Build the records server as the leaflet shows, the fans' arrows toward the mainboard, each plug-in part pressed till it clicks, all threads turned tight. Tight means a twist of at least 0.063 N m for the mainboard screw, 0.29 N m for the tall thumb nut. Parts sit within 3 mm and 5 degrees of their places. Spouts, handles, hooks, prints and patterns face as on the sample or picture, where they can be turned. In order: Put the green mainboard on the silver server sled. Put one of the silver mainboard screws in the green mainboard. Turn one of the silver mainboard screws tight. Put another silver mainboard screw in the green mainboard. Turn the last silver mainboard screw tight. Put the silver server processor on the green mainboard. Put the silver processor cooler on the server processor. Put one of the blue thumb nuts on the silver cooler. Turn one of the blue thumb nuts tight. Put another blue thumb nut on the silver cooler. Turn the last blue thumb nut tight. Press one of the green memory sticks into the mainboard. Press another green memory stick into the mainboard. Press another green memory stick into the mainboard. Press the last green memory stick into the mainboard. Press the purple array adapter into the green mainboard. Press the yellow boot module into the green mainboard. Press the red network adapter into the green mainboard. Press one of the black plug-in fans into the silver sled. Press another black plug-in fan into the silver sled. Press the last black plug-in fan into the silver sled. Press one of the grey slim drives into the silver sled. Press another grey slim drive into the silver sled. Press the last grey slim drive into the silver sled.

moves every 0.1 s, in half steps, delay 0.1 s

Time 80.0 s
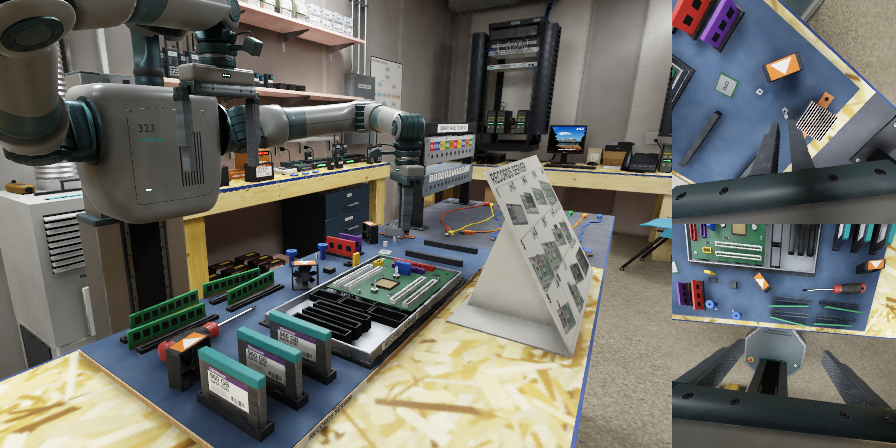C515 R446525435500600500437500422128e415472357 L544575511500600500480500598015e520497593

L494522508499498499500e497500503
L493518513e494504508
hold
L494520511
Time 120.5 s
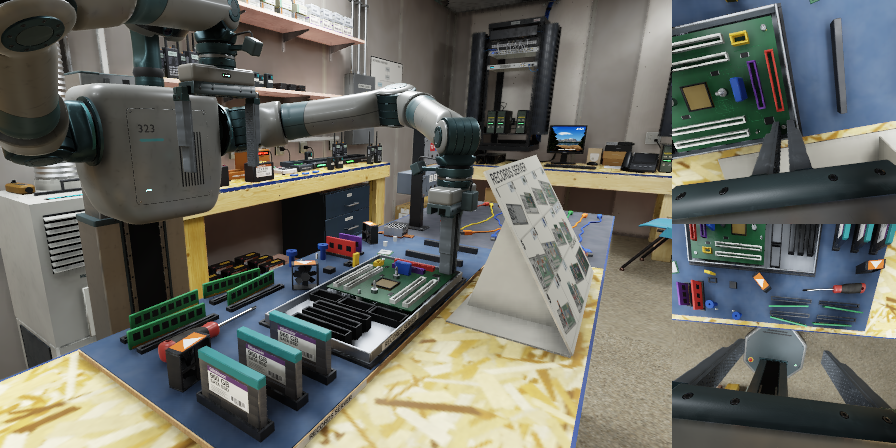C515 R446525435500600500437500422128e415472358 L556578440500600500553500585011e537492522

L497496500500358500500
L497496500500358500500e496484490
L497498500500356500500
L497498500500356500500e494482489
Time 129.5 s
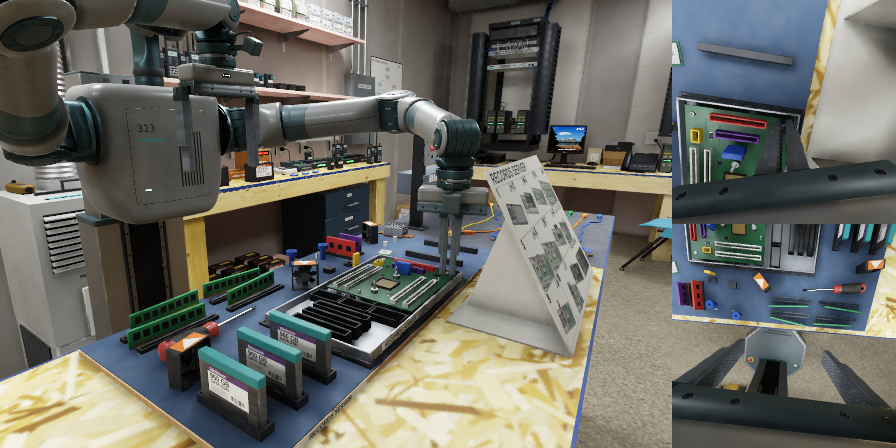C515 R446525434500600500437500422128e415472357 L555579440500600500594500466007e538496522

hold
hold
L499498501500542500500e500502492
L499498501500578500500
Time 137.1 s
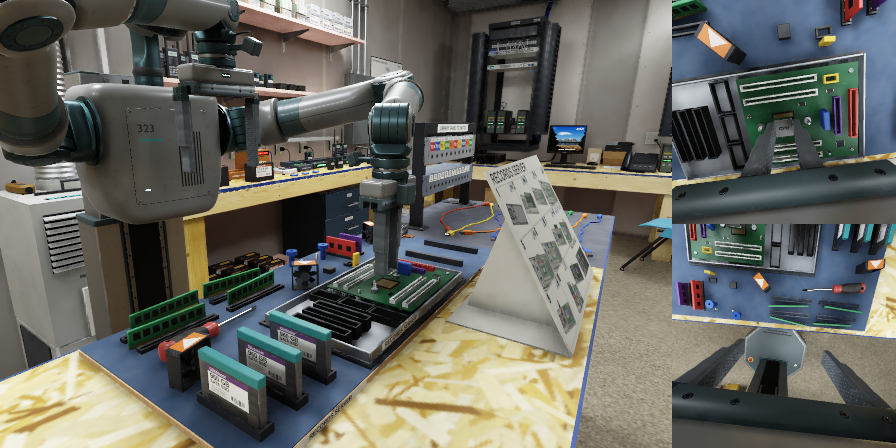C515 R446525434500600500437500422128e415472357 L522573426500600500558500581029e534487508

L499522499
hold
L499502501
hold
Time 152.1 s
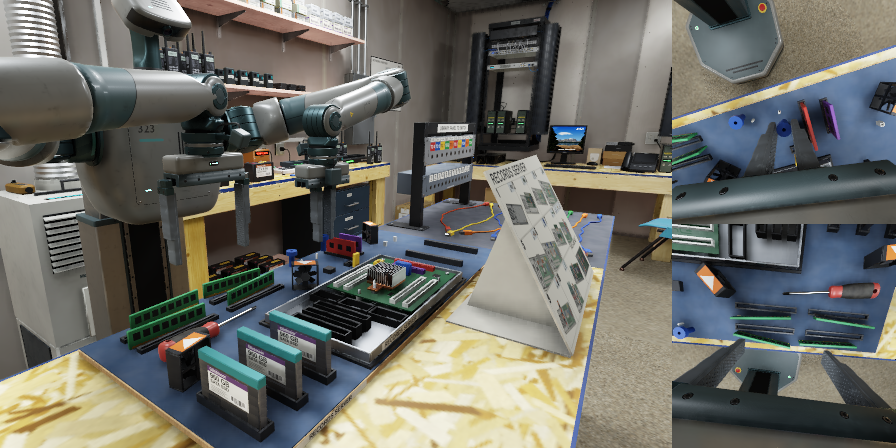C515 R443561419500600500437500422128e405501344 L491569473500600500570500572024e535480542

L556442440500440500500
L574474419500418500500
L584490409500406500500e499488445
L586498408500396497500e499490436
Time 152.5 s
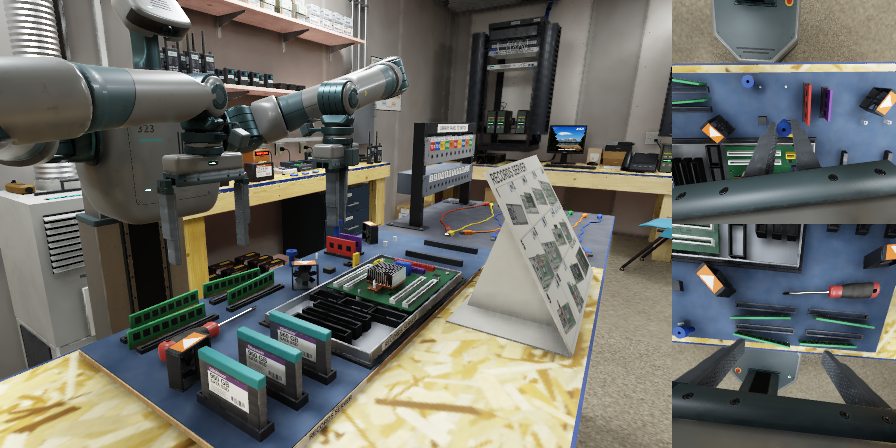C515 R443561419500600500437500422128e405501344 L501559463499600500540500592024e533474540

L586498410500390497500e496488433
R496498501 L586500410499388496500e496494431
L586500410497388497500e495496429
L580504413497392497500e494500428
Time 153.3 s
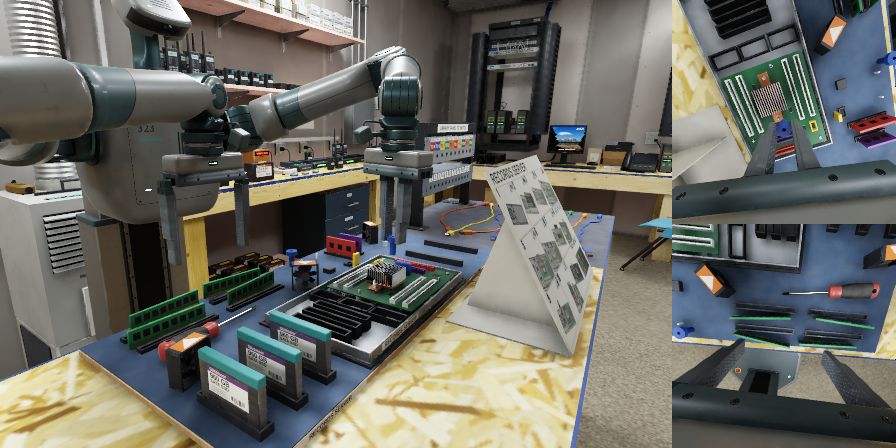C515 R443561418500600500437500422128e405500344 L527561435499600501427499568024e532471518

L504506496499474499500
hold
hold
hold
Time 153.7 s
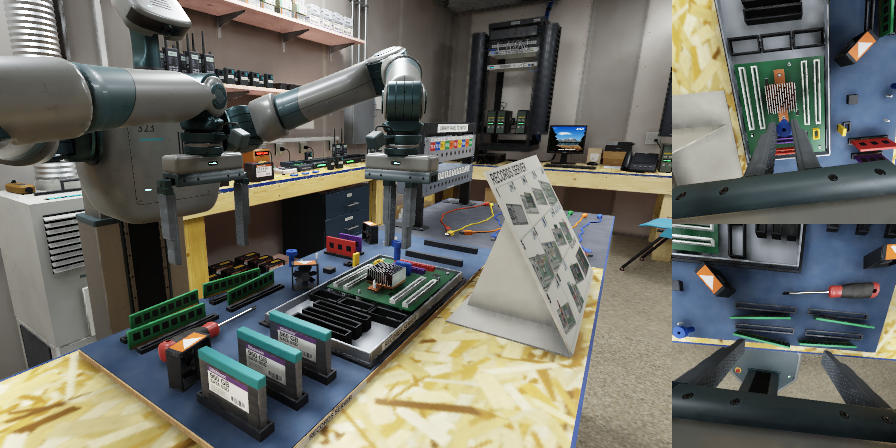C515 R442561419500600500437500422128e405500344 L529563434500600500416500554024e531472516

L499508501
L497518500
L497524500
L497524500
L499522501
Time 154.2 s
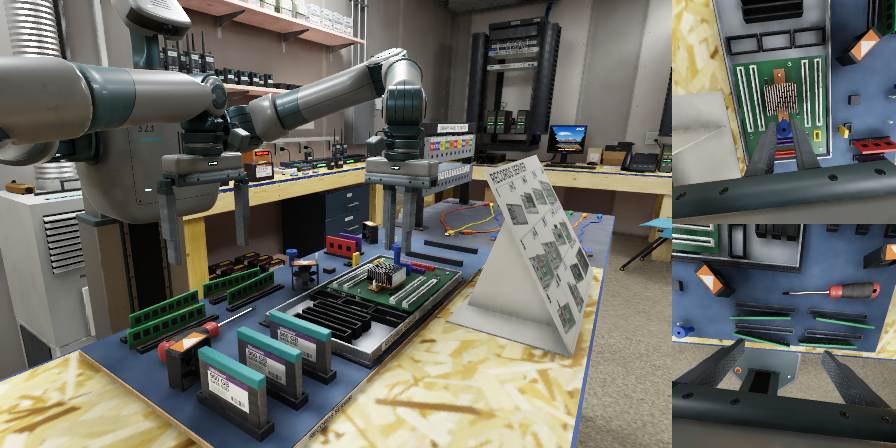C515 R442561419500600500437500422128e405500344 L529565434500600500416500554024e532473516

L497518503500508497500
L499514501499548499500e503514494
L499504501500594500500
L497498500500628500500
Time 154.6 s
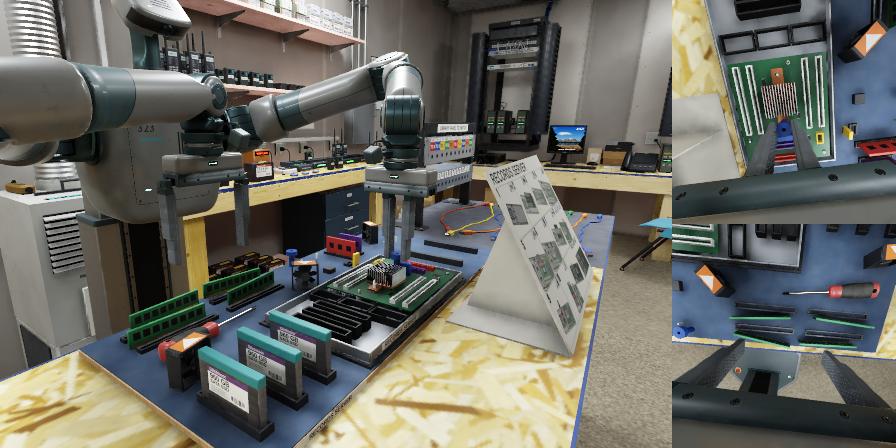C515 R443561418500600500437500422128e405501344 L529569434500600500421500561024e532475515

L499498501500644500500e510530502
L499498501500648500500
L499498501500648500500e507524499
L499500501501648499500
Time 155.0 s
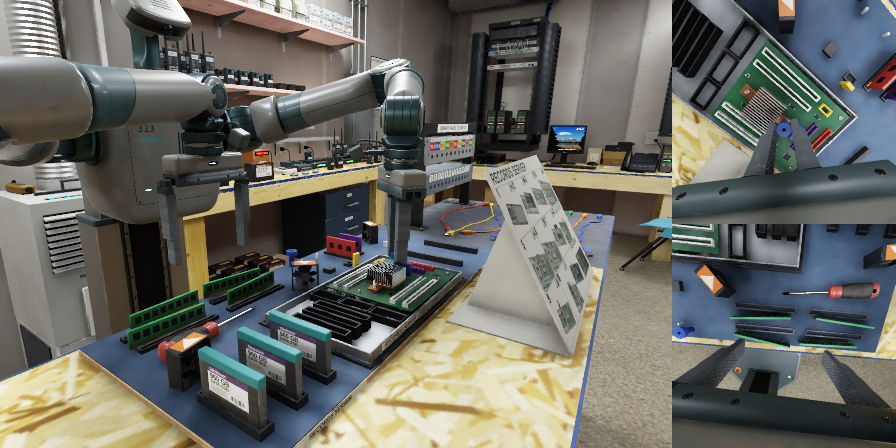C515 R443561418500600500437500422128e405500344 L529569434500600500488500599024e534479517

L497500500501646499500
L499500501501646499500e506526497
L499500501501644499500
L499500501501642499500e503516497
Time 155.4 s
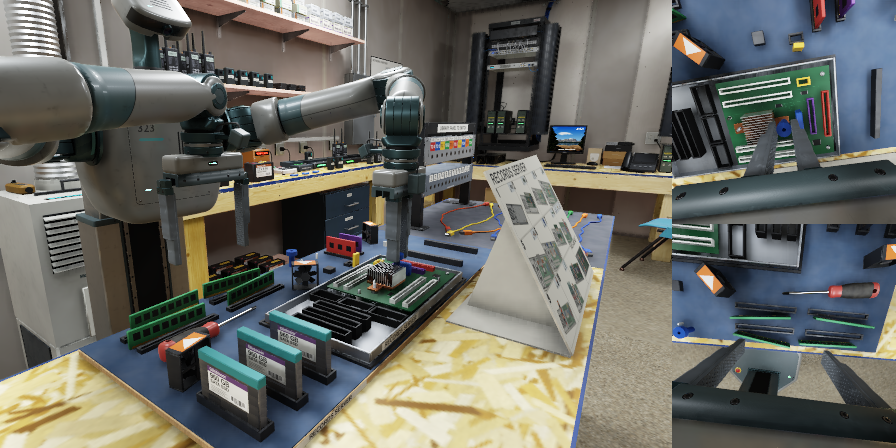C515 R443561419500600500437500422128e405501344 L529569434500600500568500574024e535483517

L499500501501640499500
L499500501501640499500
L499500501501640499500e503518494
L497500500501642499500
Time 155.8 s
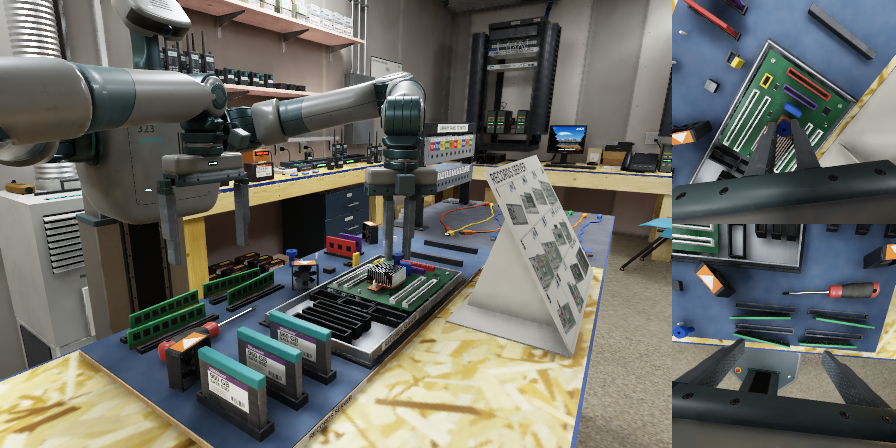C515 R442561419500600500437500422128e405501344 L529569434500600500600500499024e536486518

L497500500501642499500
L497500500499642499500e503516497
L497500500499640499500
L497500500500640500500
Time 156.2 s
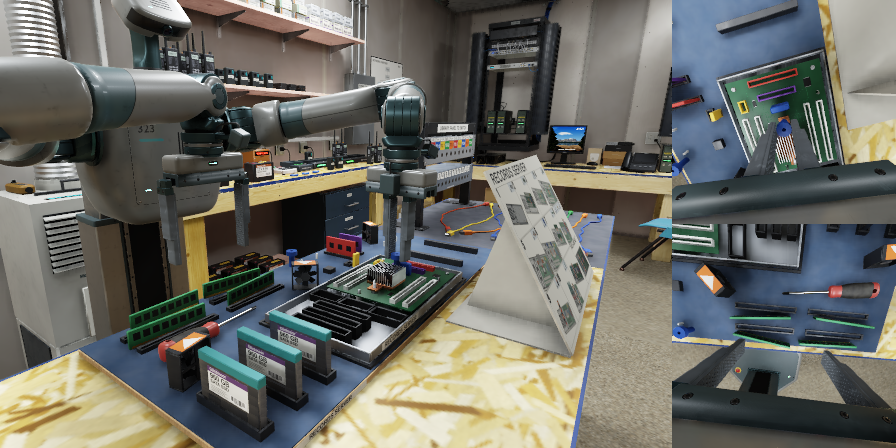C515 R443561419500600500437500422128e405501344 L529569434500600500567500426024e536489518

L497500500500640500500e503516500
L497500500500642500500
L497500500500642500500e501512499
L497500500500642500500
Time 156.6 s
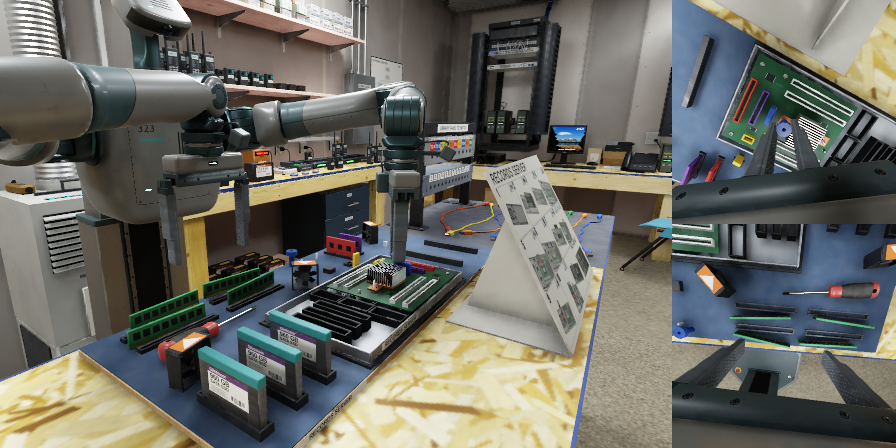C515 R443561419500600500437500422128e405501344 L529569434500600500480500402024e537492518

L497500500500640500500
L497500500500640500500e501514496
L497500500500640500500
L497500500500630500500
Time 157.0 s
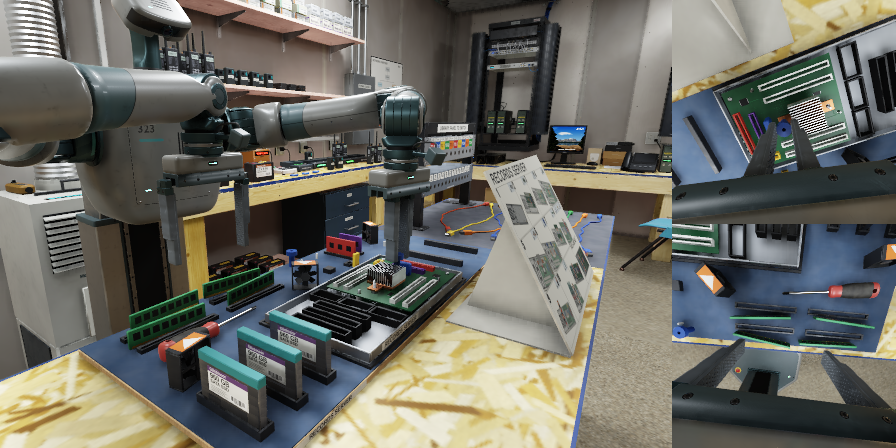C515 R443561419500600500437500422128e405501344 L529569434500600500420500440024e537493518

L497500500500590500500
L499500501500548500500e500502497
hold
hold
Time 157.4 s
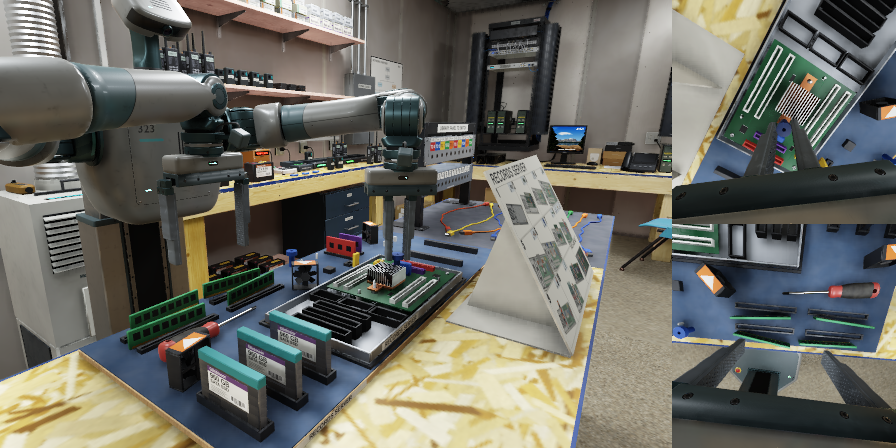C515 R443561419500600500437500422128e405501344 L529569434500600500400500495024e537495519

hold
L497498500500498500510
L497496500500498500507
L499494501500492500500
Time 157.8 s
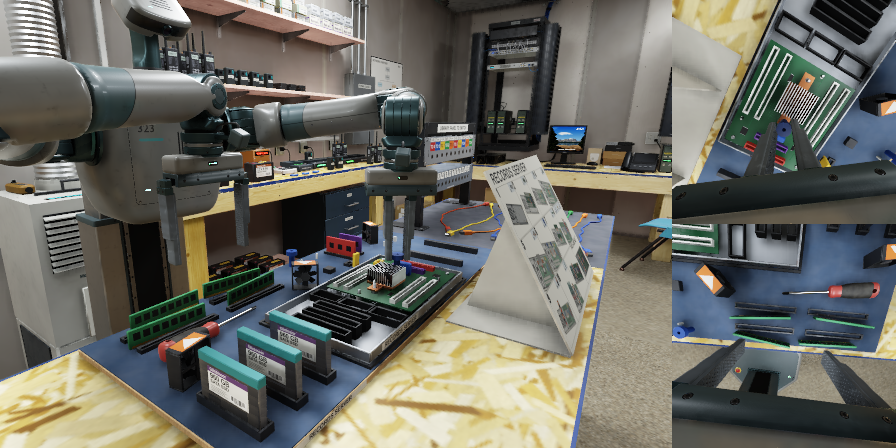C515 R442561418500600500437500422128e404501344 L529569434500600500400500497029e537494519

L499492501500454500500
L499492501500410500500
L499494501500376500500e497490491
L497496500500364500500
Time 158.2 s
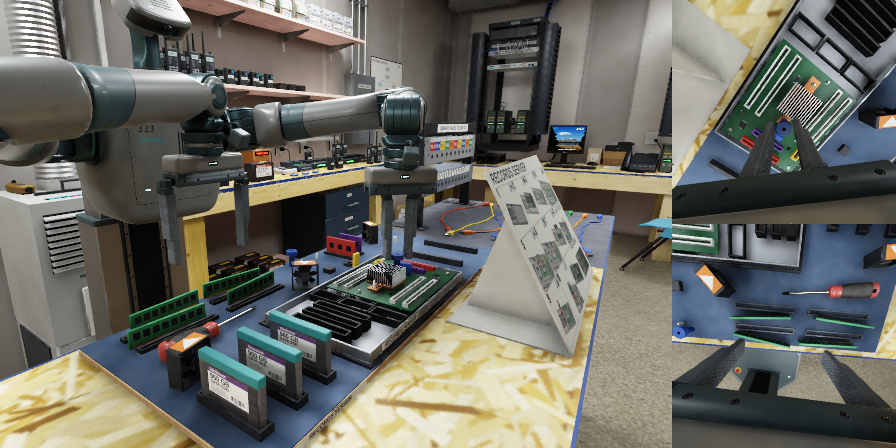C515 R442561418500600500437500422128e405501344 L529569434500600500403500475031e537494519

L497498500499360499500
L499498501499360499500e497488494
L499498501500360500500
L499498501500360500500
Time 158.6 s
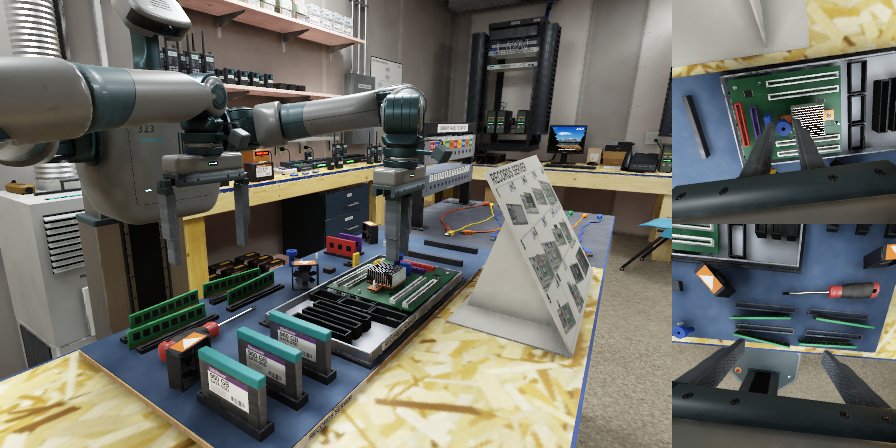C515 R442561418500600500437500422128e405501344 L529568434500600500452500412031e537492518

L497498500500360500500e497488494
L499498501500358500500
L499498501500358500500e496482493
L497498503500360500500
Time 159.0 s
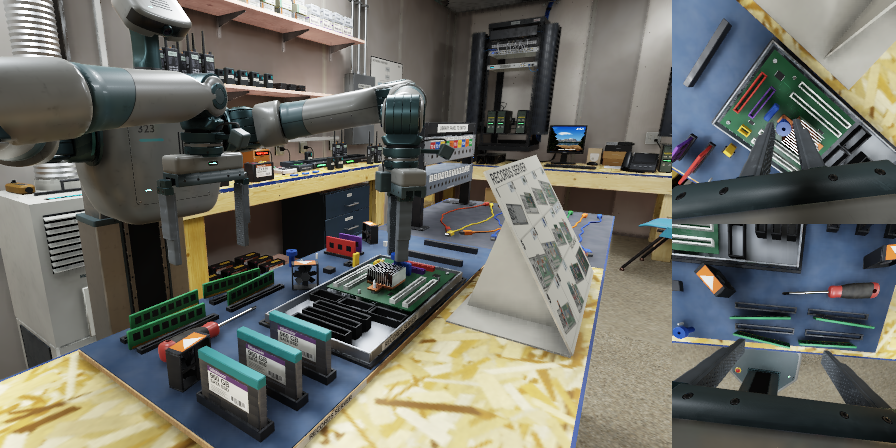C515 R443561418500600500437500422128e405501344 L529568434500600500532500405031e537489518

L497498500500360500500
L497498500500360500500e496486493
L499498501500360500500
L499498501500360500500
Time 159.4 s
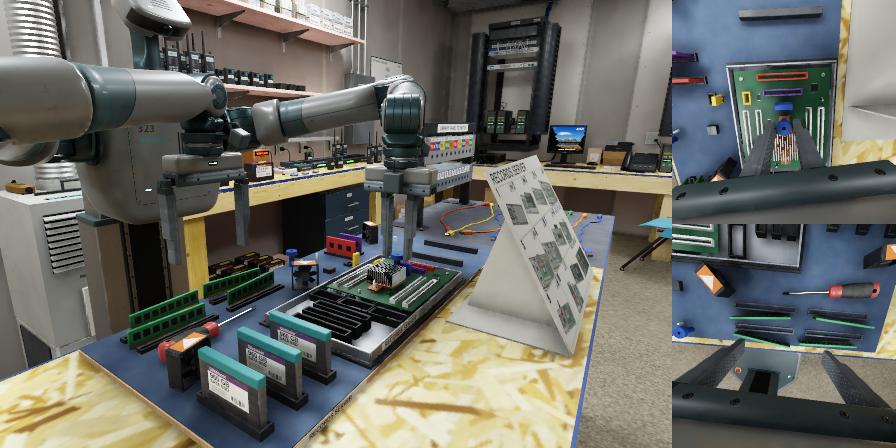C515 R443561419500600500437500422128e405501344 L529568434500600500595500470031e536486518

L497496500500358500500e496484493
L497498500500356500500
L499498501500354500500e494480491
L499500501500354500500
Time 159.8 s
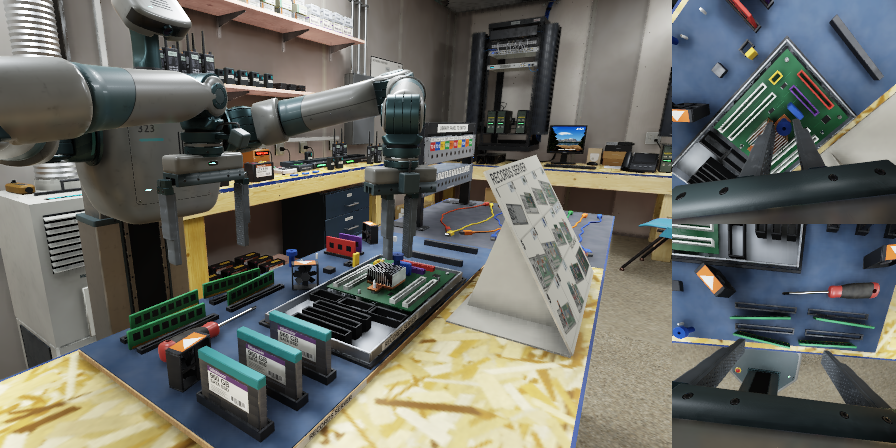C515 R443561419500600500437500422128e405500344 L529568434500600500591500541031e535484517

L499498501499352499500
L499500501500352500500e493482490
L497502500500352500500
L499502501500352500500
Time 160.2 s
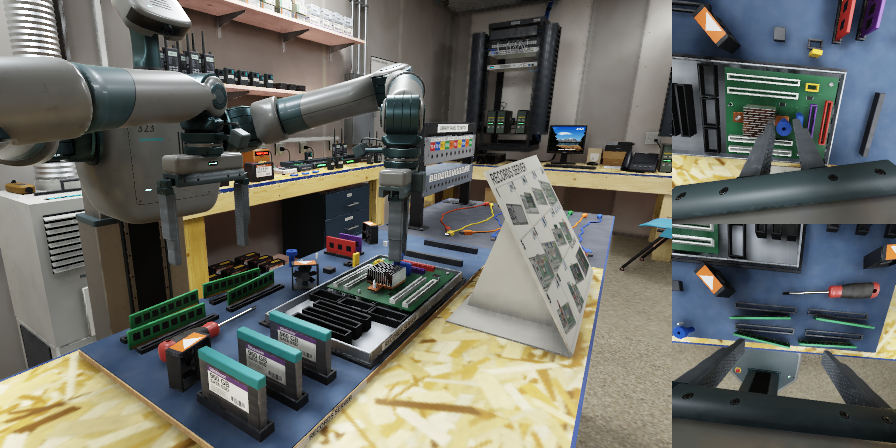C515 R442561419500600500437500422128e405501344 L529569434500600500517500599031e534479516

L497500500499368499500e493482490
L499498501499410499500
hold
hold
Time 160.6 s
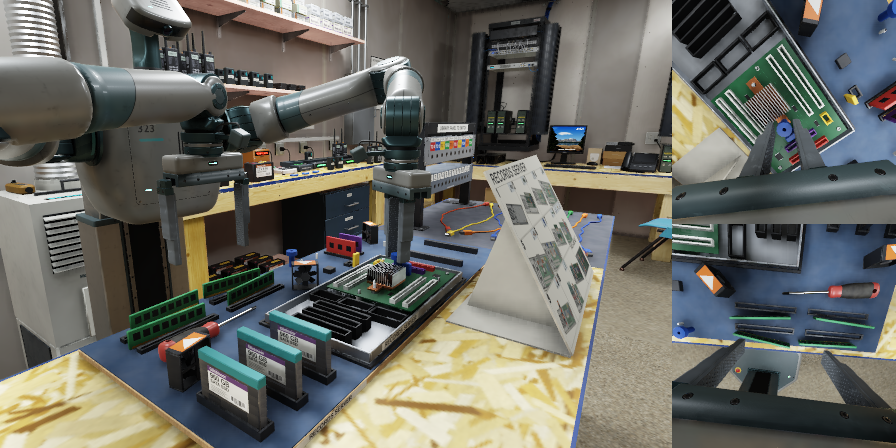C515 R443561418500600500437500422128e405500344 L529569434500600500453500588031e533477516

hold
hold
L497498500500512500469
L496498501500530500500
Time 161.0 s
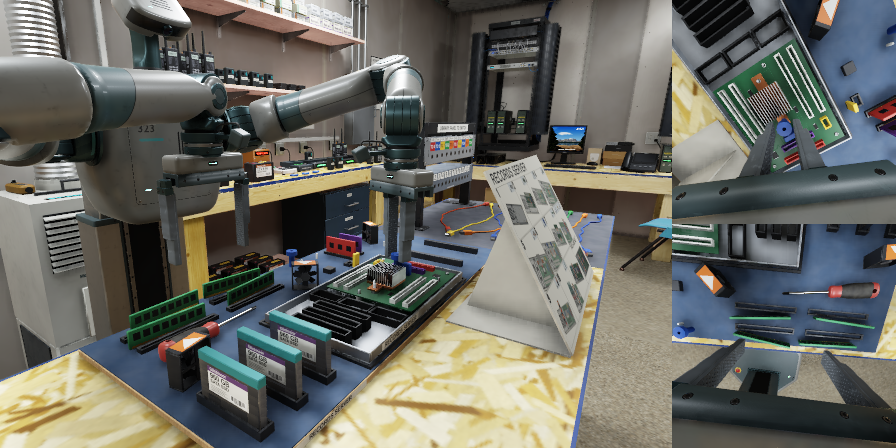C515 R443561418500600500437500422128e405501344 L529569434501600500448500585031e533477516

L497498503500568500500e504514499
L499500501500606500500
L499500501500632500500e507524501
L499500501500642500500
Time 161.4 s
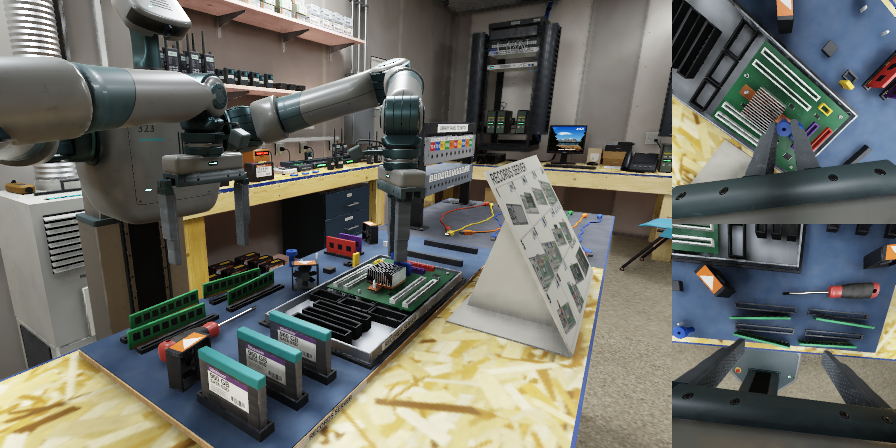C515 R443561418500600500437500422128e405500344 L529569434500600500488500599022e534478516

L497500500501644501500
L497500500500644500500e506524497
L499500501500646500500
L499500501500646500500
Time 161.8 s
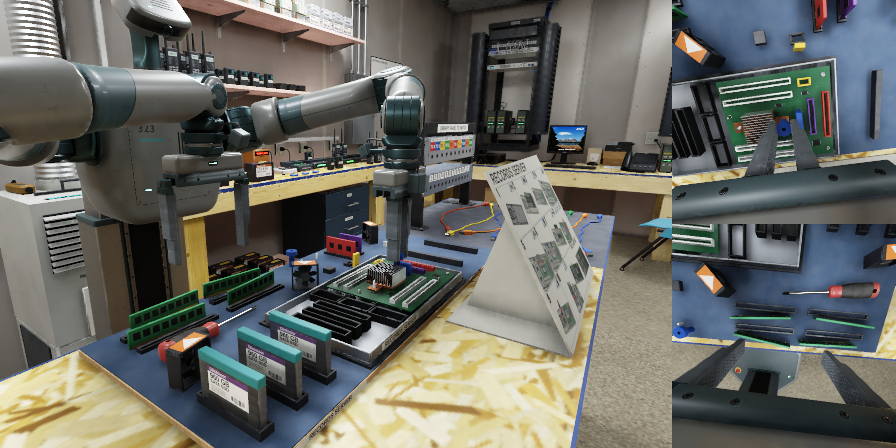C515 R443561419500600500437500422128e405501344 L529569434500600500566500575022e535482517

L499500501501646499500e504522496
L499500501501646499500
L499500501500646500500e503516497
L499500501500646500500
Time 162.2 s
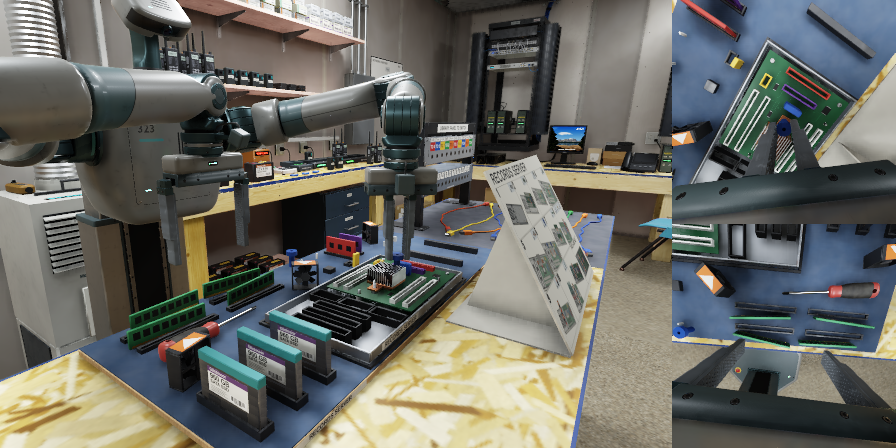C515 R442561419500600500437500422128e404501344 L529569434500600500600500498022e536486518

L499500501500644500500
L497500500501644499500e503518494
L497500500500646500500
L499500501500646500500e503514500
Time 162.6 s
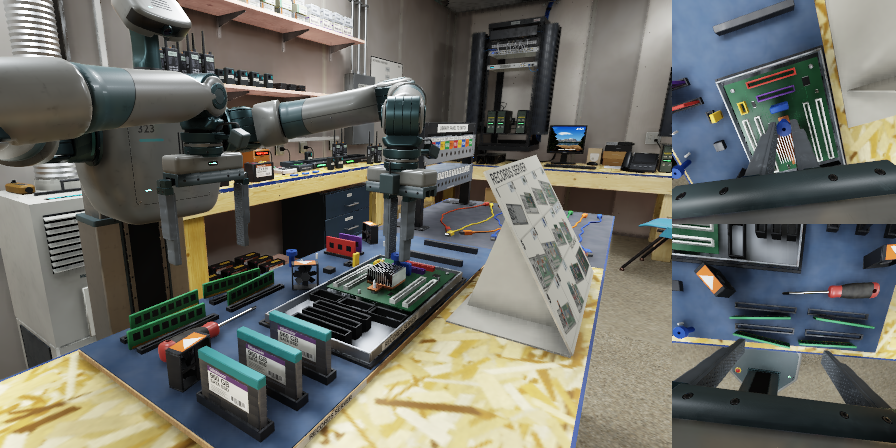C515 R443561419500600500437500422128e404501344 L529569434500600500564500423022e536489518

L499500501500646500500
L499500501500646500500
L499500501500646500500e501514496
L499500501500646500500
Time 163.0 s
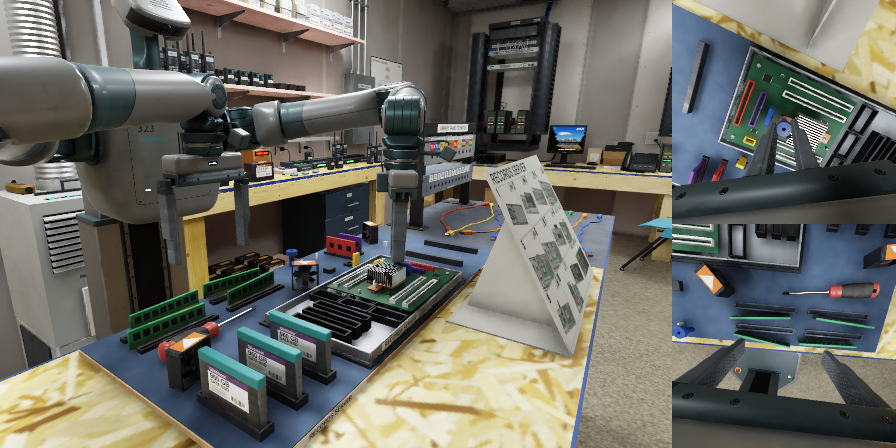C515 R442561418500600500437500422128e405501344 L529569434500600500483500401022e537491518

L499500501499644499500
L497500500499644499500e501512499
L499500501500646500500
L497500500500638500500
